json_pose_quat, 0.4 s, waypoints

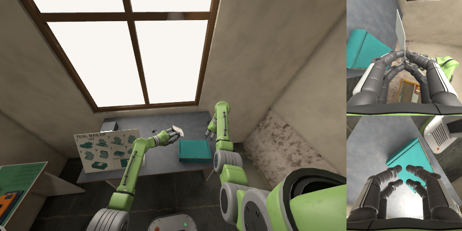R 552 -337 195, -9 13 -99, -72 68 16, 8, tips 19 -12 147, 18 12 146, -18 11 147, -18 -11 147. L 555 -96 272, 46 -81 -38, 19 -33 93, 0, tips 18 5 145, 18 -5 145, -18 -4 146, -18 6 146. Base. Camera 114 -12 891, 70 -10 -71, -14 -99 0
{"right": {"position": [0.552, -0.337, 0.195], "rotation": [0.018, 0.392, -0.916, -0.078], "gripper": 0.008, "thumb": [0.019, -0.012, 0.147], "index": [0.018, 0.012, 0.146], "middle": [-0.018, 0.011, 0.147], "ring": [-0.018, -0.011, 0.147]}, "left": {"position": [0.555, -0.096, 0.272], "rotation": [0.539, 0.803, 0.211, 0.142], "gripper": 0.000, "thumb": [0.018, 0.005, 0.145], "index": [0.018, -0.005, 0.145], "middle": [-0.018, -0.004, 0.146], "ring": [-0.018, 0.006, 0.146]}, "base": [0.000, 0.000, 0.000]}

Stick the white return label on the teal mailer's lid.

{"right": {"position": [0.554, -0.357, 0.187], "rotation": [0.007, 0.572, -0.820, -0.026], "middle": [-0.018, 0.012, 0.147]}, "left": {"position": [0.512, -0.187, 0.198], "rotation": [0.543, 0.806, 0.196, 0.131], "thumb": [0.018, -0.016, 0.133], "index": [0.018, 0.026, 0.124], "middle": [-0.018, 0.029, 0.124], "ring": [-0.018, -0.026, 0.124]}}
